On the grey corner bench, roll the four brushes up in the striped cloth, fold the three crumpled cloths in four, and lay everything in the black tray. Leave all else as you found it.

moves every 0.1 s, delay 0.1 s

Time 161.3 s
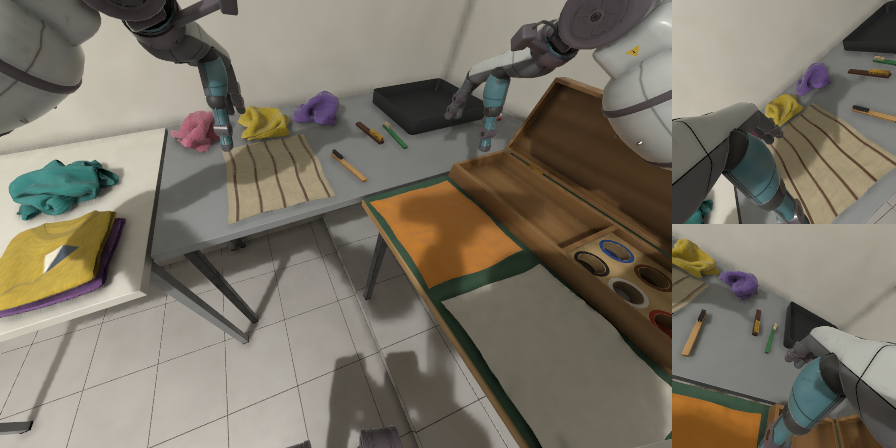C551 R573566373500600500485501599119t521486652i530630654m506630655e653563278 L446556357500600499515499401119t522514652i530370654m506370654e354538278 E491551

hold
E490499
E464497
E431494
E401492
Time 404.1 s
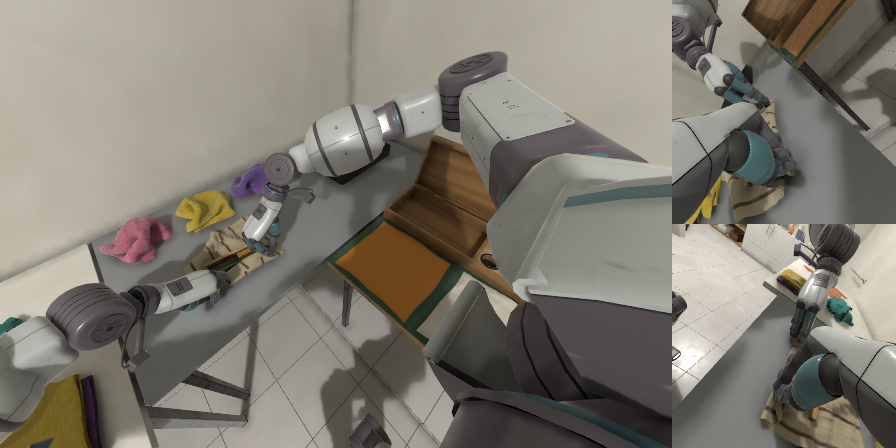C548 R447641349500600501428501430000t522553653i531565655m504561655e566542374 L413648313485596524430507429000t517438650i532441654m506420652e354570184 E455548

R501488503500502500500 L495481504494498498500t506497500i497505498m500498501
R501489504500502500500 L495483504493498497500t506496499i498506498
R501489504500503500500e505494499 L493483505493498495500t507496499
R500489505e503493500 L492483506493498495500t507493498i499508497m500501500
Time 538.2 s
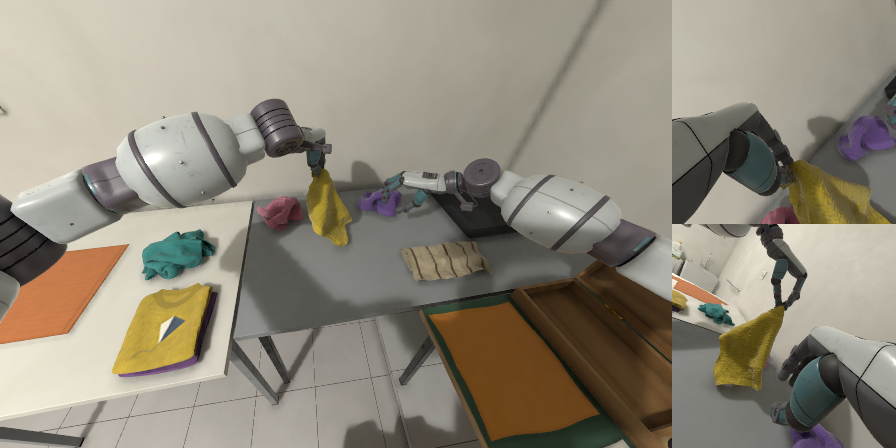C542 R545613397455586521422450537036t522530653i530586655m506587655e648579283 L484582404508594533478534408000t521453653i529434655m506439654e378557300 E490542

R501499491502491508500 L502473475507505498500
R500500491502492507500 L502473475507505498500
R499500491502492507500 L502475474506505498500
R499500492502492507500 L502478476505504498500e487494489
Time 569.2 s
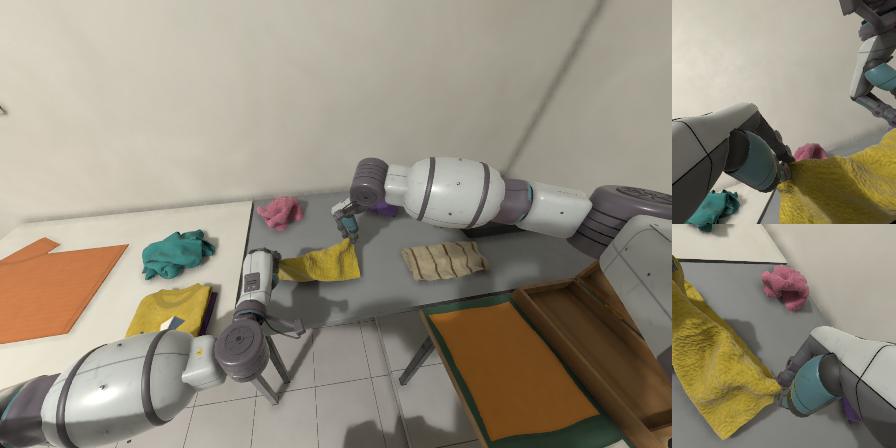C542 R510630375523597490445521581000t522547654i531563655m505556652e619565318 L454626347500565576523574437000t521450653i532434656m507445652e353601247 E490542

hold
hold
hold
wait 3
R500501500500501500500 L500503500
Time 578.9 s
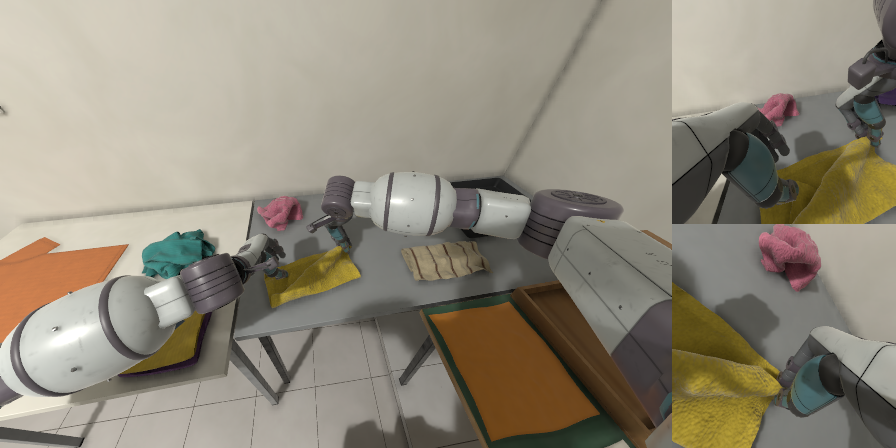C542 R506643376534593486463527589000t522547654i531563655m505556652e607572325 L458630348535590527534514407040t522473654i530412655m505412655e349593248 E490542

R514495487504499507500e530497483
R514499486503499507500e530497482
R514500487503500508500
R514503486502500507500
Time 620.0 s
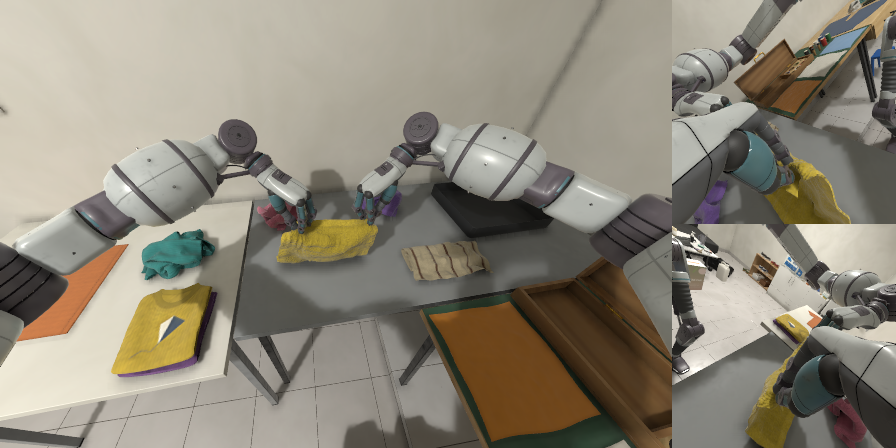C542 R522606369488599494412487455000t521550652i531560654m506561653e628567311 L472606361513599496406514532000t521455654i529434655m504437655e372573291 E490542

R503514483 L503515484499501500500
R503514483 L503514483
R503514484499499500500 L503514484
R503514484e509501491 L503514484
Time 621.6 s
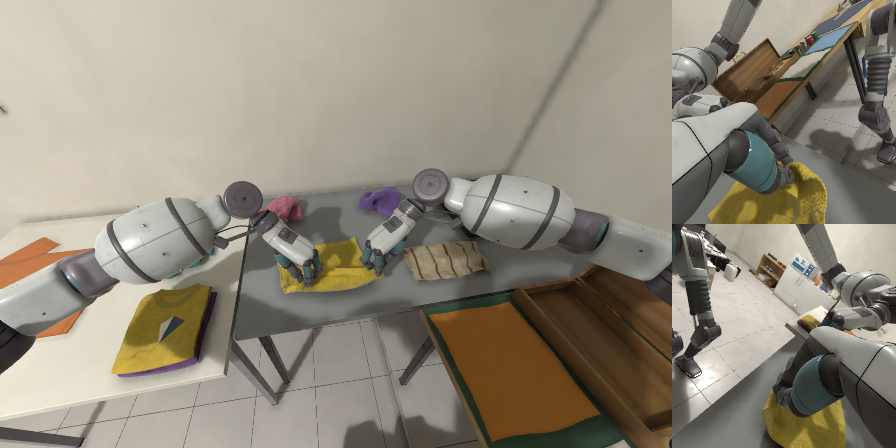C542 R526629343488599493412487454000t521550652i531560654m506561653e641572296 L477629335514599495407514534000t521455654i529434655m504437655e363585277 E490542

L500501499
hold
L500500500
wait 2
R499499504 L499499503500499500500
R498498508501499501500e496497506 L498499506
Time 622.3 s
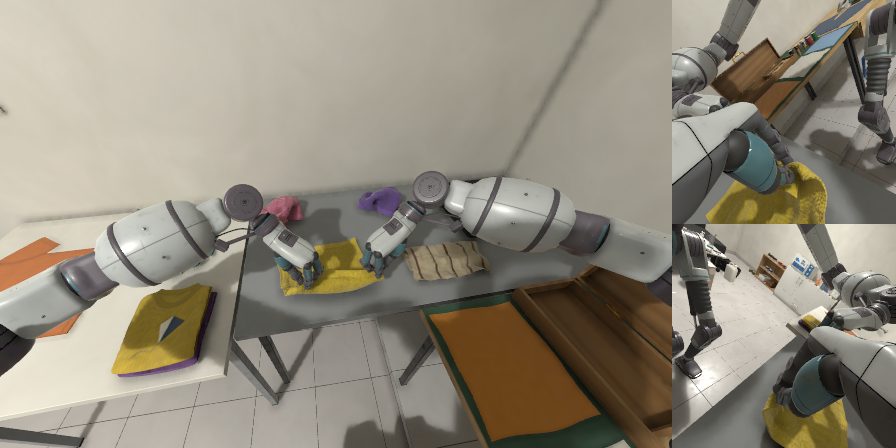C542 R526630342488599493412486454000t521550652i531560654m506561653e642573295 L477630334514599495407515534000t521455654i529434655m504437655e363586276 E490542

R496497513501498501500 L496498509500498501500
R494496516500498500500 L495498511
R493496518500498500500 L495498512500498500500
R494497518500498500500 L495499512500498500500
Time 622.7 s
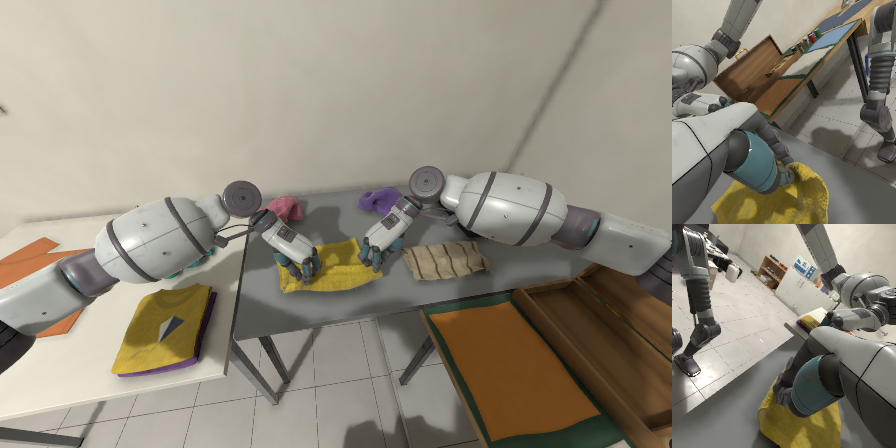C542 R525628347488599493413486452000t521550652i531560654m506561653e639572299 L475629337513599495406514532000t521455654i529434655m504437655e363585277 E490542

R494498518500498500500 L495499513501498500500e500495503
R493498518501498500500 L495499513501498500500
R493499517501498500500 L494500512500498500500
R493499517501498500500 L494500512500498500500
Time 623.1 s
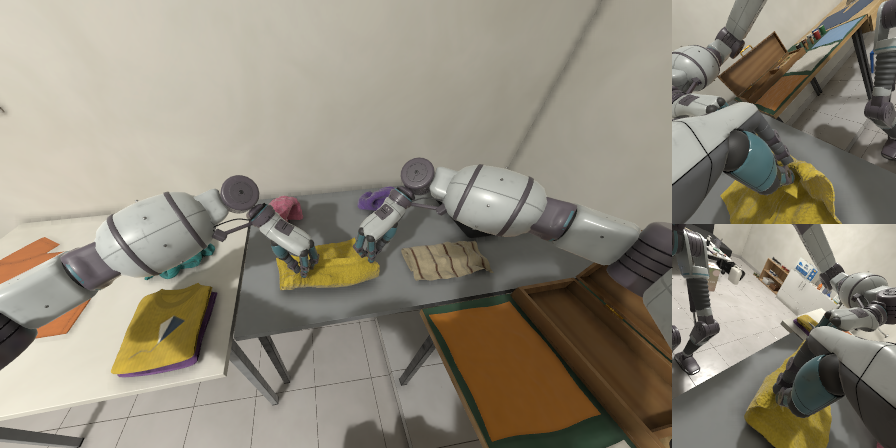C542 R522628355488599493415486449000t520550652i531559654m506561653e633574304 L473628343513599496405514529000t521455654i529434655m504437655e364584278 E490542

R494500517 L494500513501498501500
R493502517501499499500 L494501513
R493504517e485499513 L494503513
R492504517500499499500 L494504513500500501500
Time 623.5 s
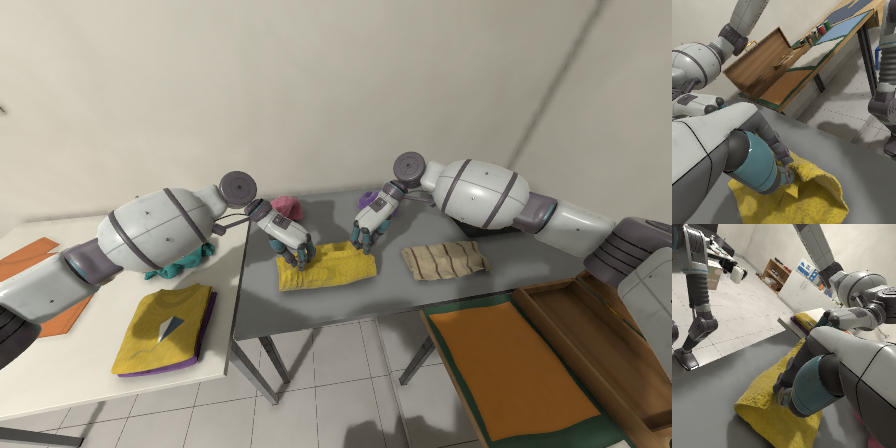C542 R519628362488599494416487447000t520550652i531559654m506561653e627575309 L471629348513599497405513527000t521455654i529434655m504437655e365584280 E490542

R492504517501499499500 L494505513500499502500
R492507516501499499500 L494506513
R493507516501499499500 L494506513501500501500
R492508516501499499500 L494506513501500501500
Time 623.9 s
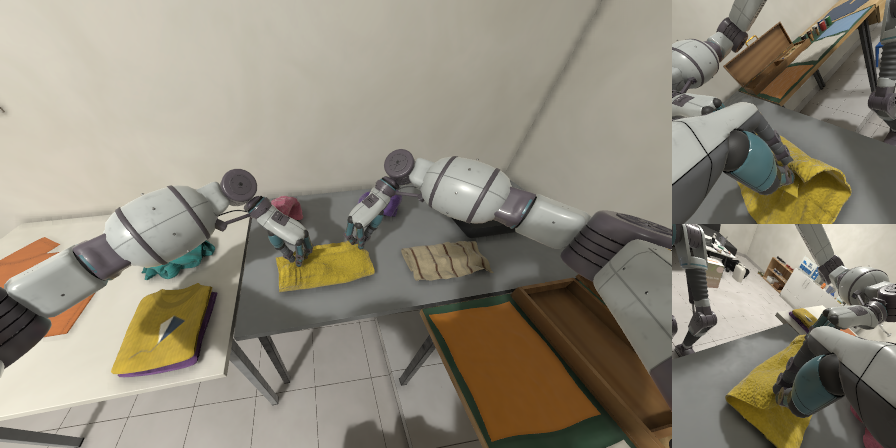C542 R516630370490599494417488446000t520550652i531559654m506561653e620576314 L468631354511599497404512526000t521455654i529434655m504437655e367584282 E490542

R492508516501499499500 L494507513
R493508515501499499500 L494507513500499501500e504497505
R494508515501499499500 L495508513501499502500
R494509514501499499500 L496508513
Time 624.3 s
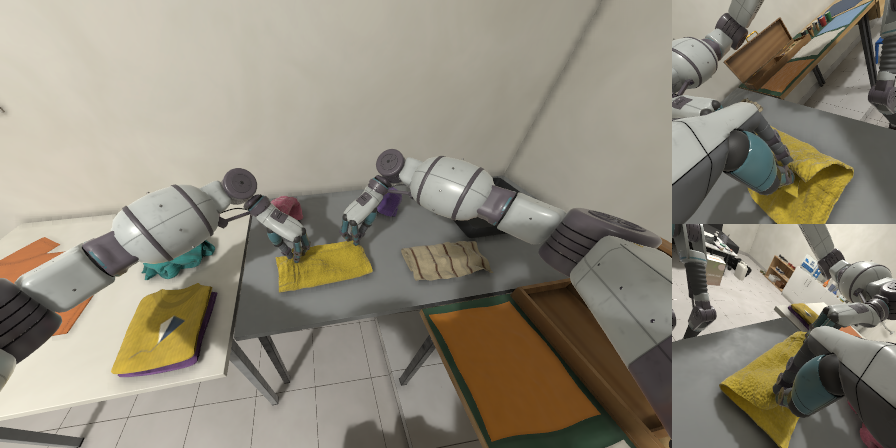C542 R513633376491599494417489445000t520550652i531559654m506561653e613578318 L466634359510599497404511526000t521455654i529434655m504437655e369584284 E490542

R494511514501499499500 L495510512501500502500
R495512514502500498500e487500508 L495511512
R495511512e489499507 L496510511
R496509509501500499500 L497510509500500501500
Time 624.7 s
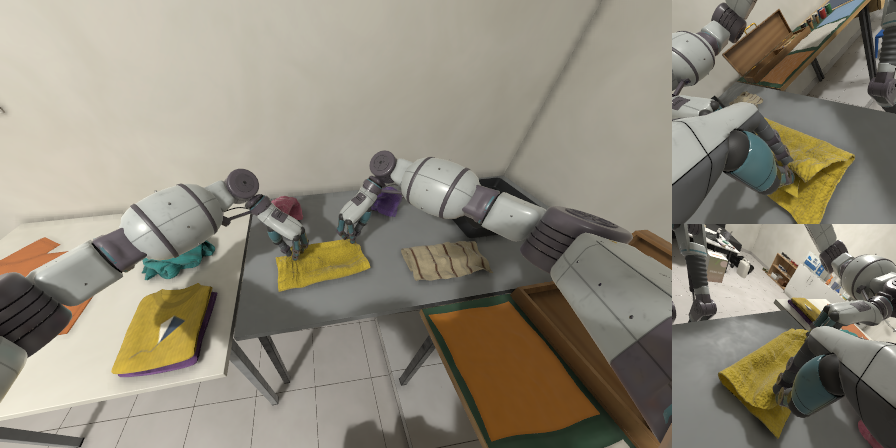C542 R510638383493600495418491444000t520550652i531559654m506561653e607579322 L463638365508600498404508526000t521455654i529434655m504437655e371584286 E490542

R497508506 L498507507
R498506505501499500500 L498505505501500501500
hold
L499501501500500501500
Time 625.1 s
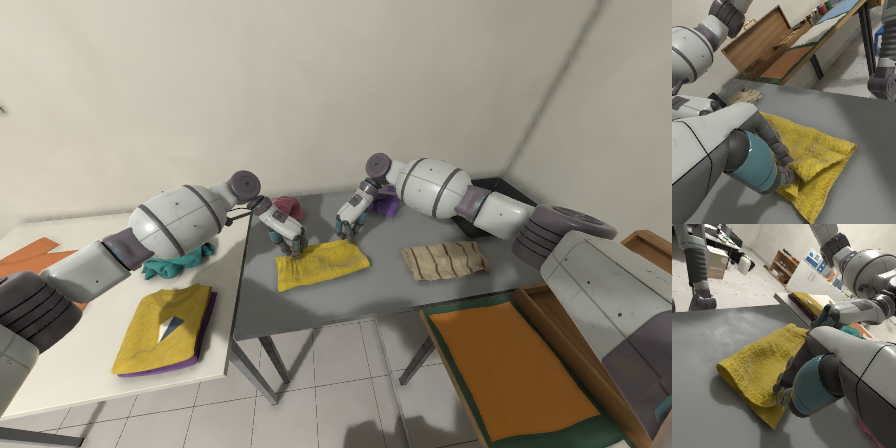C542 R509641386493600496418493443000t520550652i531559654m506561653e603579324 L462642368507600499404507526000t521455654i529434655m504437655e374585287 E490542

L500500500
hold
hold
hold
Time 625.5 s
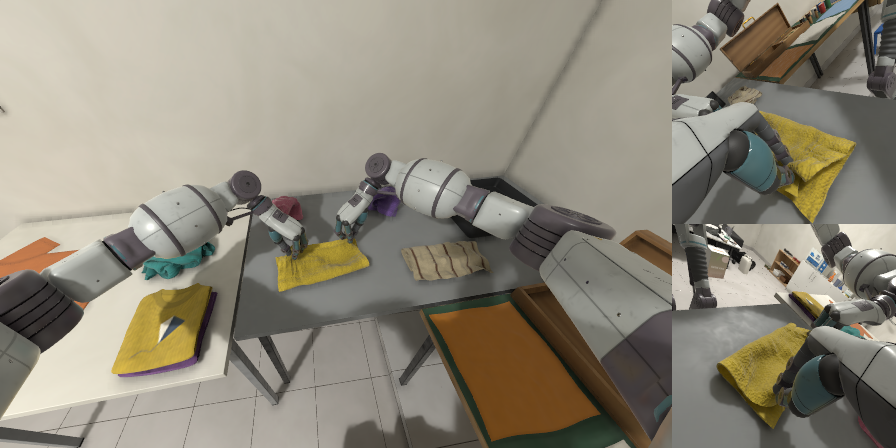C542 R509641386493600497418493443000t520550652i531559654m506561653e603579324 L462642368506600499404506526000t521455654i529434655m504437655e374585288 E490542

hold
R500502500500500499500 L500502500
R500504501 L500504500
R499507501500499499500 L500506500500501501500
R499508501 L500507500500502501500
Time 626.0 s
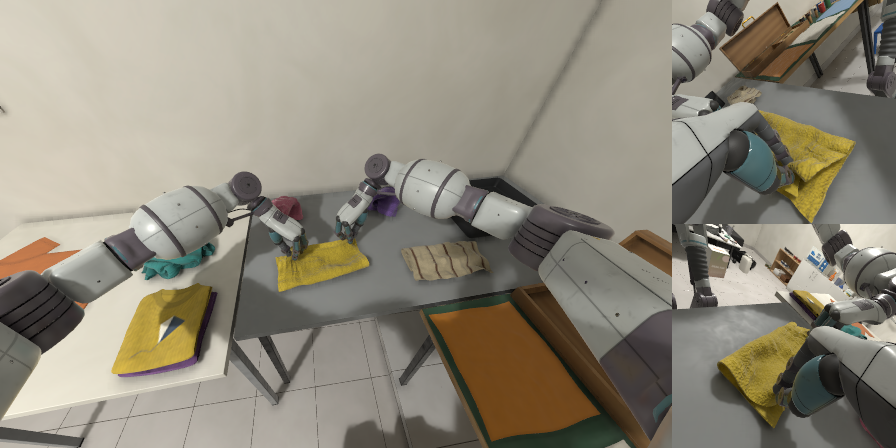C542 R509643386494600497418494443000t520550652i531559654m506561653e603580324 L462643368506600499404506526000t521455654i529434655m504437655e374585288 E490542

R498509501501499499500 L500508500500503501500
R498508502501498498500 L500509500
R498507501 L500507501500502501500
R499506501 L499506501
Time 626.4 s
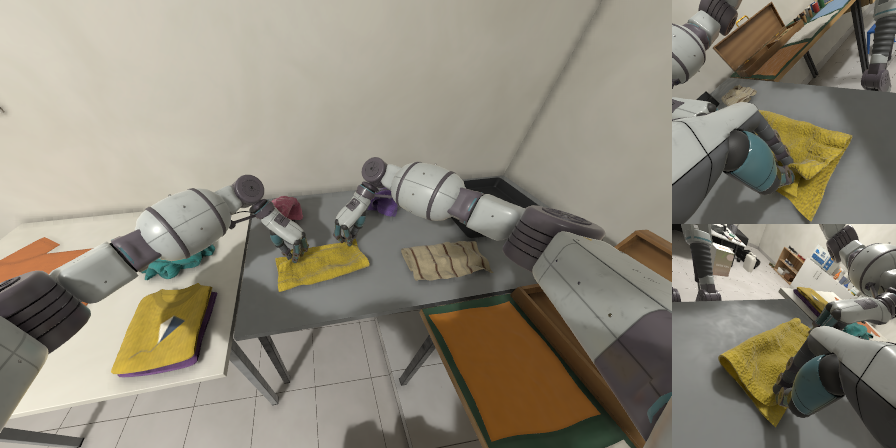C542 R508646387496600497420496441000t520550652i531559654m506561653e600581324 L462646368505600498405505529000t521455654i529434655m504438655e375586288 E490542

R500505501500500499500 L500505500501501501500
R500503501 L500504500
hold
hold
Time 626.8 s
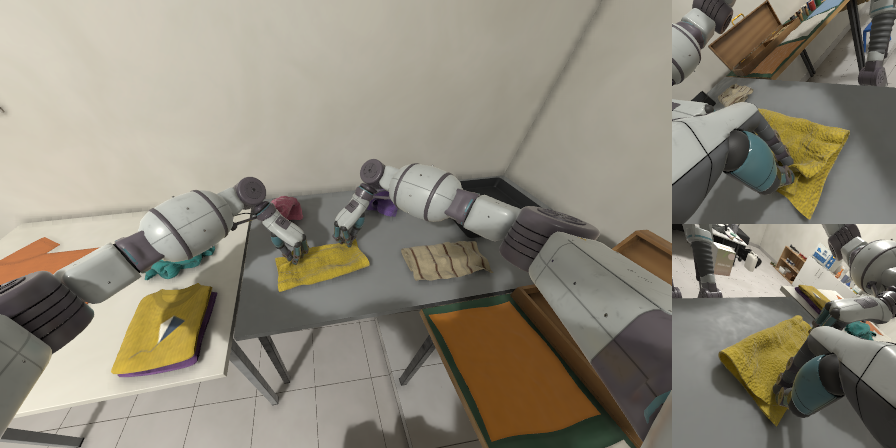C542 R508648387497600497420496441000t520550652i531559654m506561653e599581325 L462648369504600499405504531000t521455654i529434655m504438655e376587289 E490542

hold
R501500501t505528488i498483492m500495497 L499500500t504466485i500521490m503510493
R503500502t502509496i499499498m500507500 L497500501t502484493i500505496m502497497
R503500502t501486501i501518501m500518501 L496500501t501507499i503483501m501482500
R503500502t501478502i501523501m500516501 L496500501t501515500i503483500m500478500
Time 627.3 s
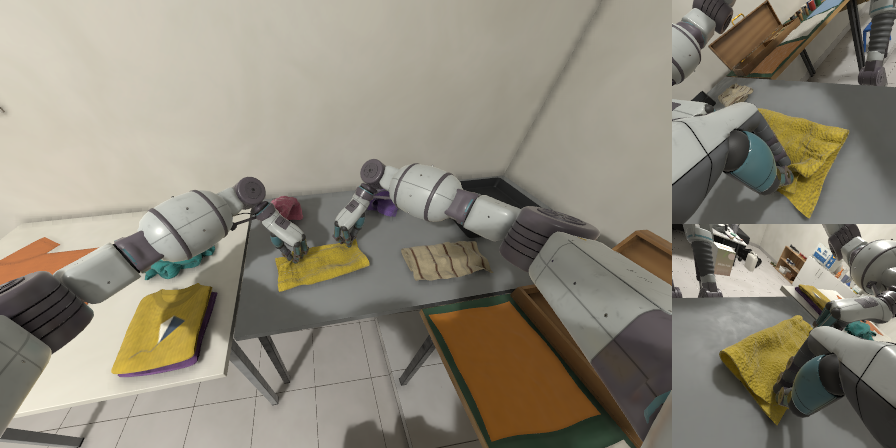C542 R509648388497600497420496441000t520551652i530562655m506563653e599581325 L461648369504600499405504531000t520454653i525432655m506435655e376587289 E490542

R503500502t501478502i500520501m500518502 L497500501t500519501i503482500m500482500
R503500502t500490500i499511500m500510501 L497500501t500511501i501493500m500492500e499496501
R503499502 L497499501t500503500i501498500m500499500
R503499503 L497499501i500501500
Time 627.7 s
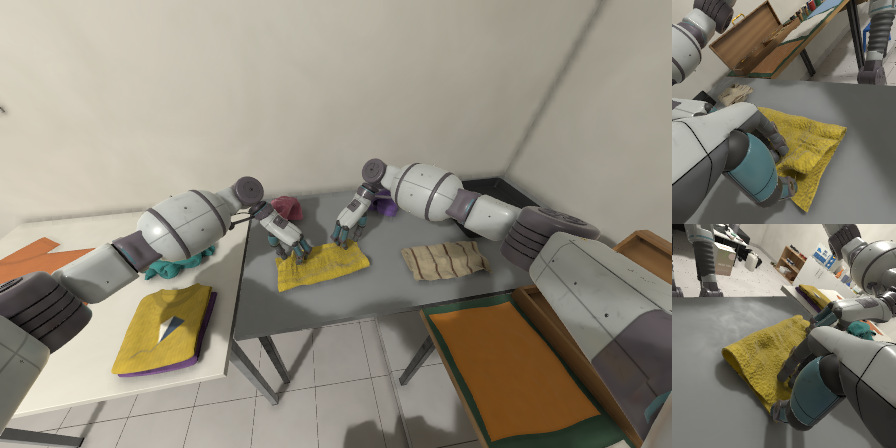C542 R510648388497600497420496441034t521530653i530585655m506585655e599581325 L460648369504600499405504531037t521470653i530413655m506413654e376587289 E490542

R503500503 L497500501
R502500502 L497500501
L498499501
hold
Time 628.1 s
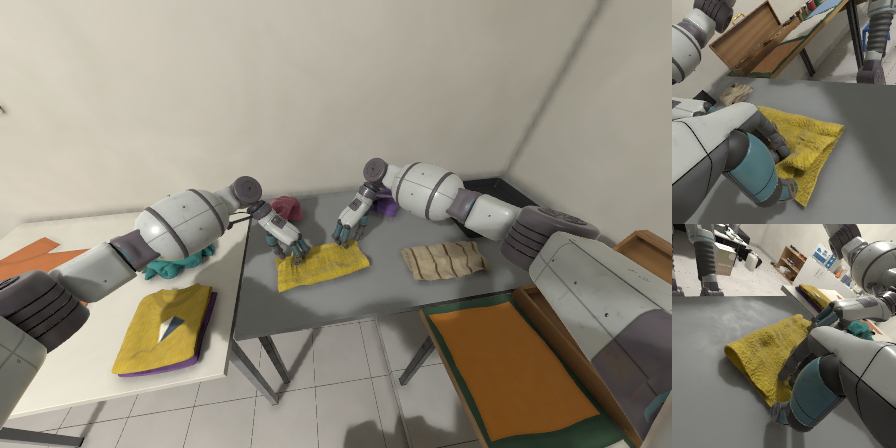C542 R511648389497600497420496441035t521530653i530586655m506586654e599581325 L459648370504600499405504531036t521470653i530414655m506414655e375586288 E490542

hold
hold
R500491500 L500492500
R500482500501500500500e506489501 L500483500500499500500
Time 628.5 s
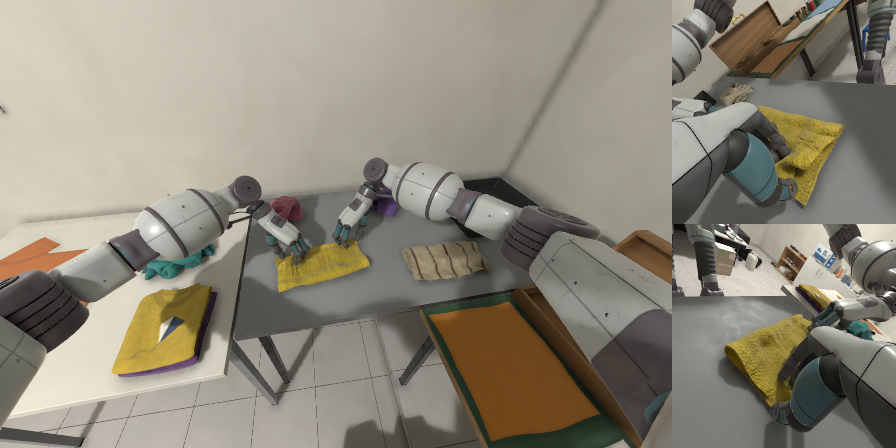C542 R511648389498600497420496441035t521530653i530586655m506586654e599581325 L458648370504600499405504531036t521470653i530414655m506414655e375586288 E490542

R501472500501501500500e509485501 L500473500500497500500
R501469499500502500500e509486500 L499469498499495500500
R499472499500504500500 L498469499500492500500
R499479499500505500500 L497473500500489499500
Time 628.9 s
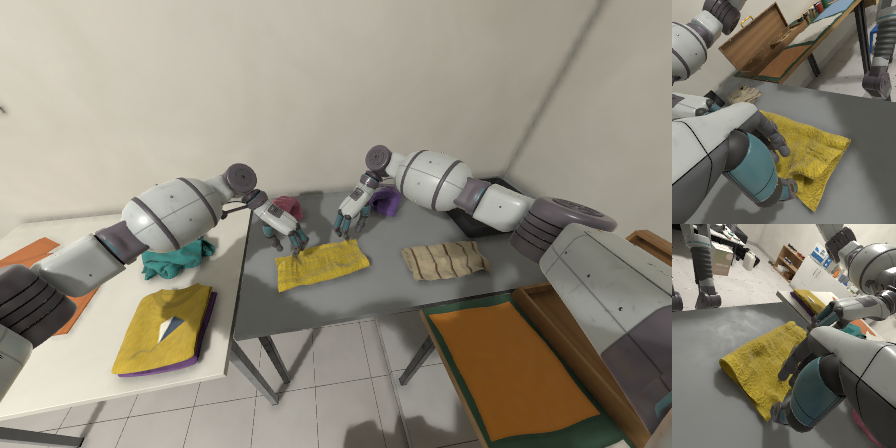C542 R511636389497600498418497442035t521530653i530586655m506586654e602576325 L458636370504600499403504525036t521470653i530414655m506414655e373582288 E490542

R498485497500505500500 L496477499500486499500
R497486496500505500500 L493477500500485499500e482489487
R496486493500505499500 L491478500500485498500e481488486
R495487491501505499500 L488479499500485498500
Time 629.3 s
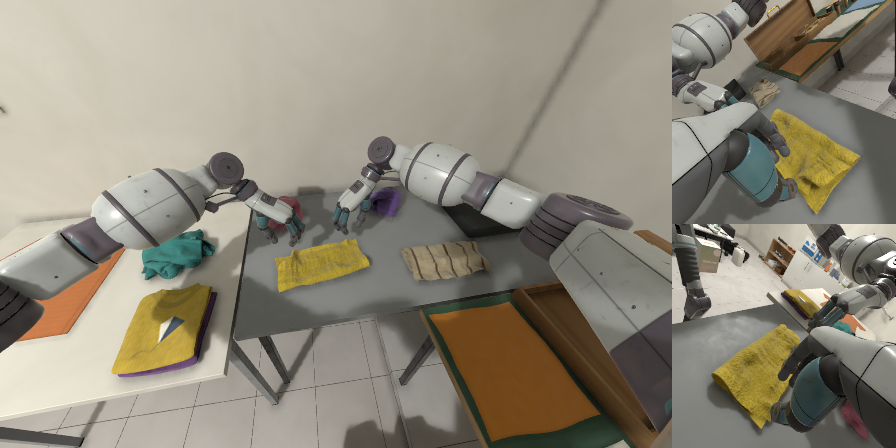C542 R510628388498600499414498450035t521530653i530586655m506586654e606573324 L455624370505600500400505503036t521470653i530414655m506414655e364576282 E490542

R494489490501505500500 L486480499500485498500
R493490489500505500500 L485481499501485499500
R492491487500505500500 L483483499500485499500
R491493485500505500500 L480485499500484499500
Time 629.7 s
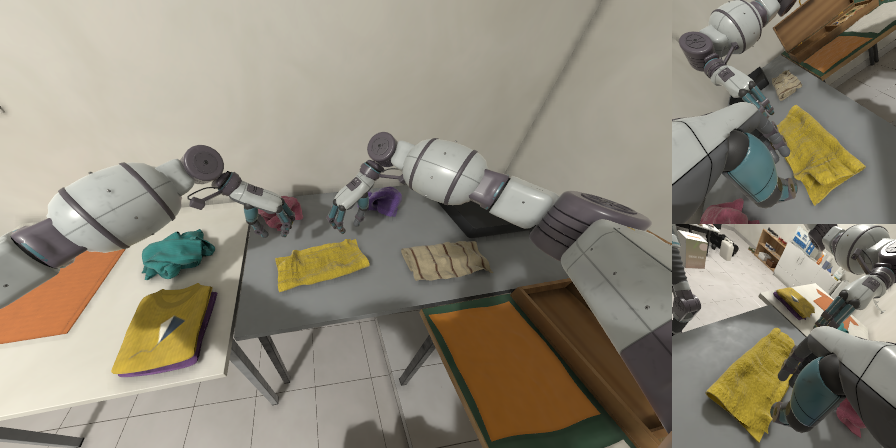C542 R508624384499600500410499456035t521530653i530586655m506586654e609572323 L450617369506600502402506483036t521470653i530414655m506414655e358574277 E490542

R491494484500505500500e508495497 L479488499500484498500
R490495483500504499500 L478490499501485498500
R490496484500504500500 L479493499501487499500
R491498486500504500500 L481496499500489500500
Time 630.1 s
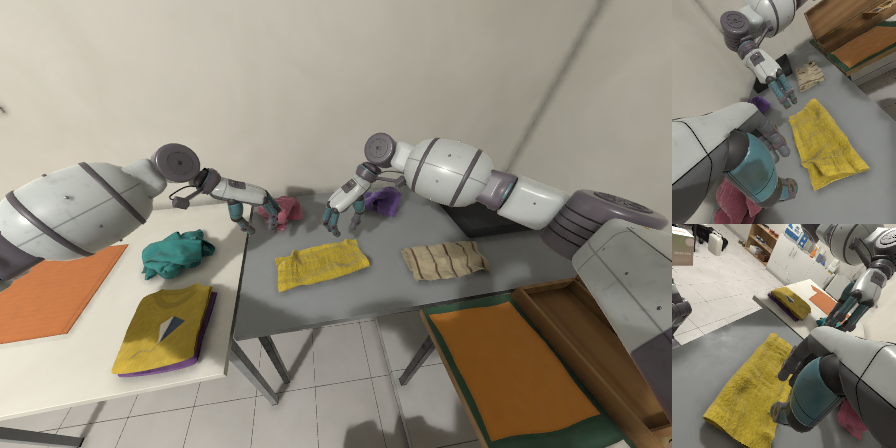C542 R503622376500600501407500463035t521530653i530586655m506586654e613570321 L440612369507600504409508459036t521470653i530414655m506414655e349570266 E490542

R494499490500503500500 L486498499500492500500e491494488
R496500493500502500500 L490499500500494499500e493494491
R497500496 L494500500
R499500498 L498501500
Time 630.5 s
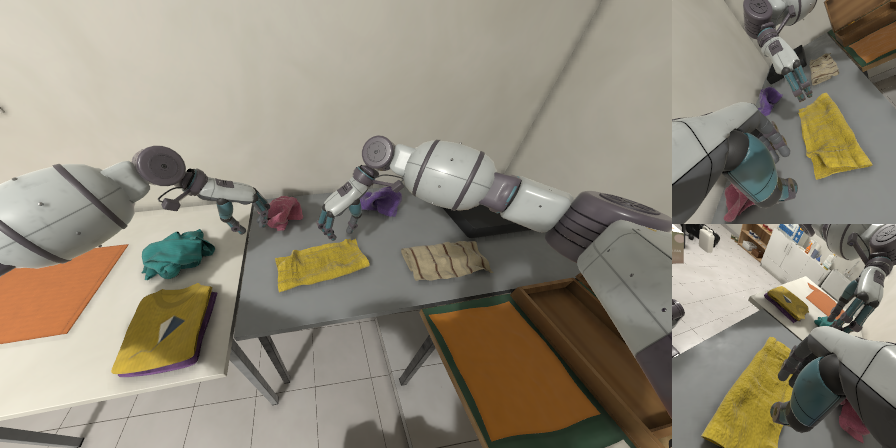C542 R501621372500600501406501466035t521530653i530586655m506586654e614570320 L435611369508600504413509451036t521470653i530414655m506414655e346568262 E490542

hold
hold
R497502499t500499500i500501500m500501500
R492505497t500495500i500504500m500505500
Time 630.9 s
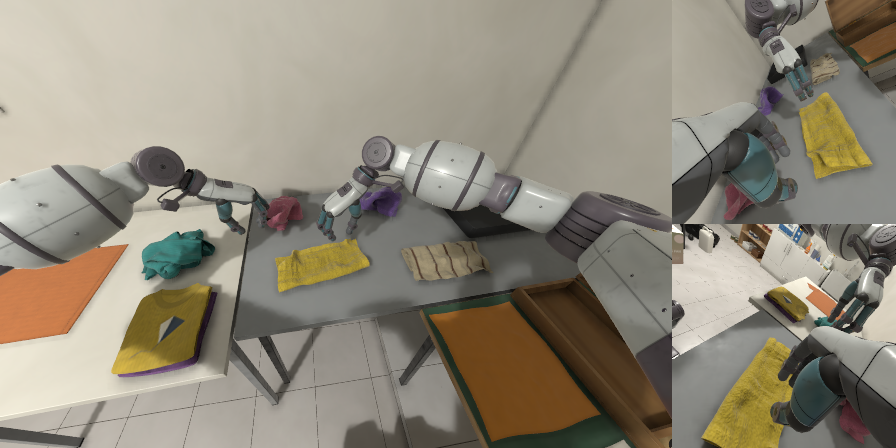C542 R501621372500600501406500466035t521530653i530586655m506586654e615570320 L435611369508600504413509451036t521470653i530414655m506414655e346568262 E490542

R488508495500501501500t500492500i500508500m500508500
R486511495t500490500i500510500m500510500
R486512495499501501500t500489500i500511500m500511500
R486512495t500490500i500509500m500509500
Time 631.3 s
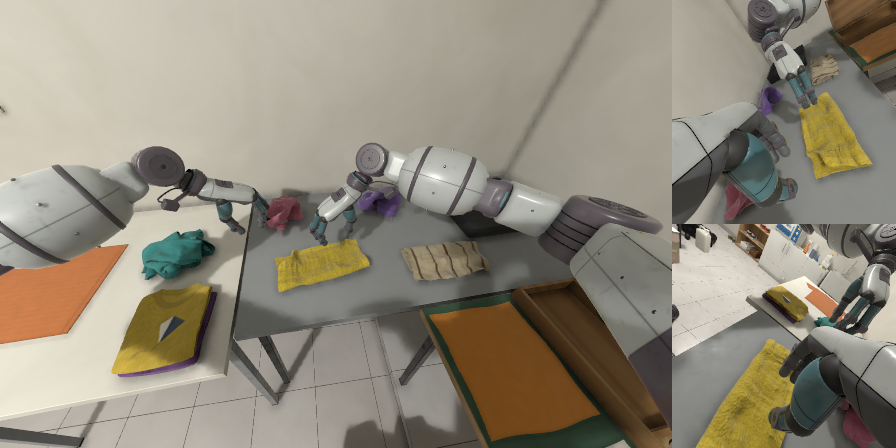C542 R496625370499600500406499467054t521521653i530596655m506596655e613572321 L436611369508600504413509451036t521470653i530414655m506414655e346568262 E490542

R487513495
R488514495500501501500e495505501
R490514496m500501500
R492514496500501501500
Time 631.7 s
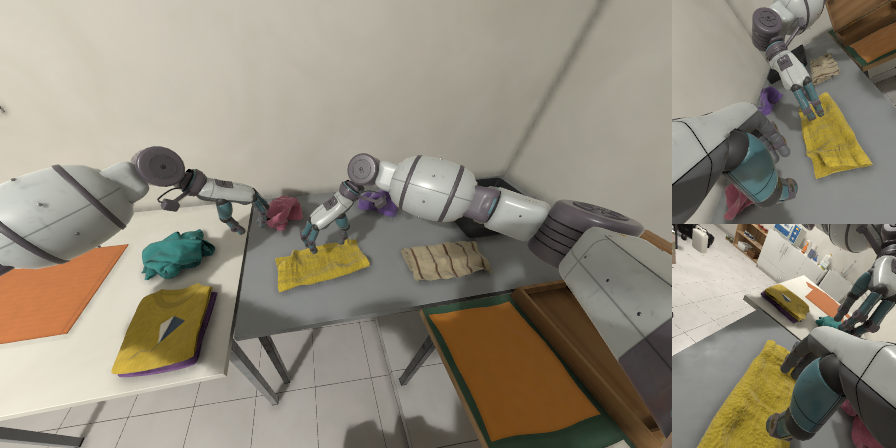C542 R490631368498600499405498468069t521513653i530603655m506603655e609575322 L436611369508600504413509451036t521470653i530414655m506414655e347568262 E490542

R493515497
R494515498500501501500
R494515498
R496516498
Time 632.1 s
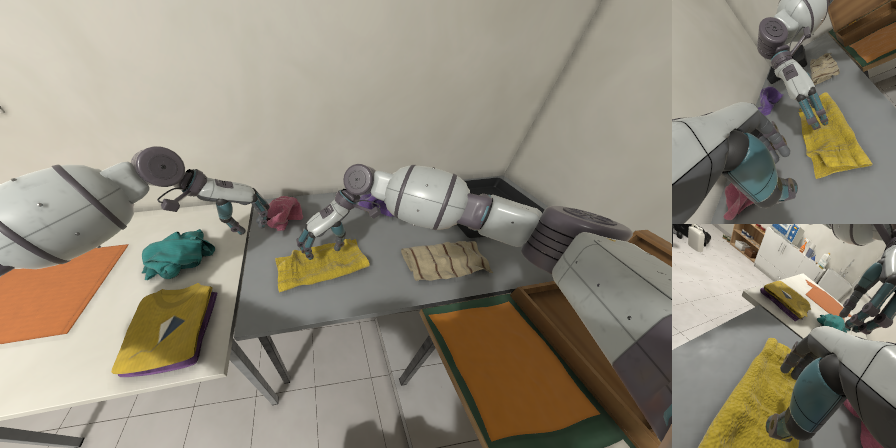C542 R487637367497600499405497469070t521513653i530603655m506603655e608579322 L436611369508600504413509451036t521470653i530414655m506414655e346568262 E490542

R497516498
R498517499
R498516499e498504500
R499514499
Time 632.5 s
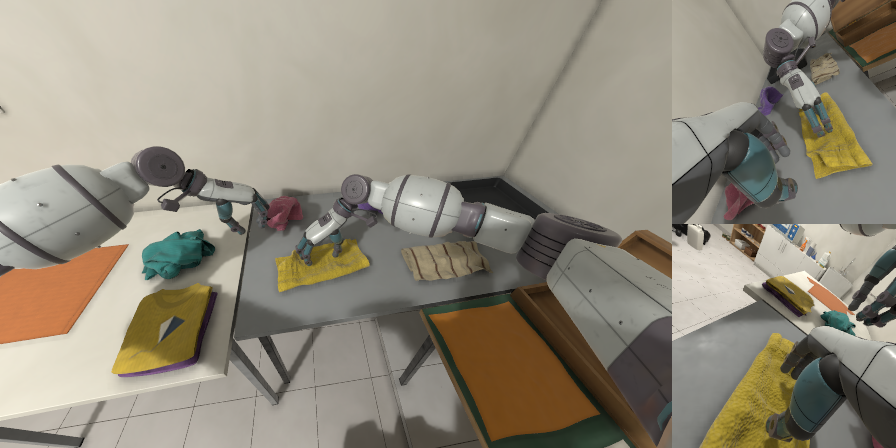C542 R486644366497600499405497469070t521513653i530603655m506603655e606582321 L435611369508600504413509451036t521470653i530414655m506414655e346568262 E490542

R499510499
R500508499
hold
hold
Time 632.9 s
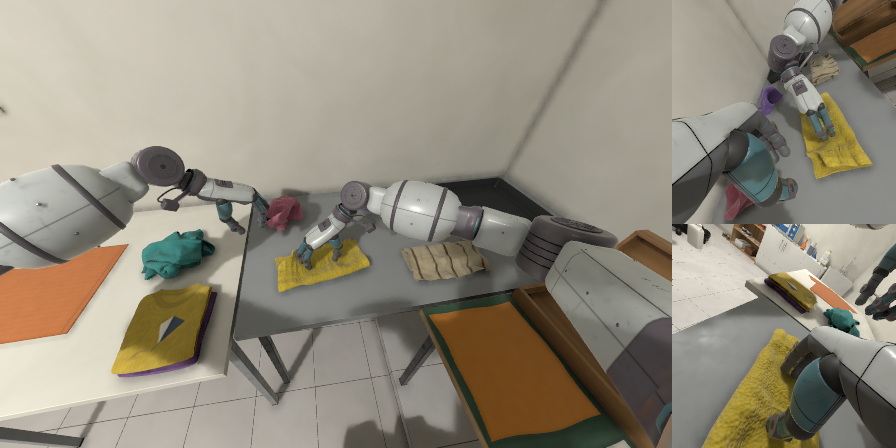C542 R486648366497600499405497469070t521513653i530603655m506603655e606583321 L436611369508600504413509451036t521470653i530414655m506414655e346568262 E490542

hold
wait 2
R499502500
R499503500
R500504500
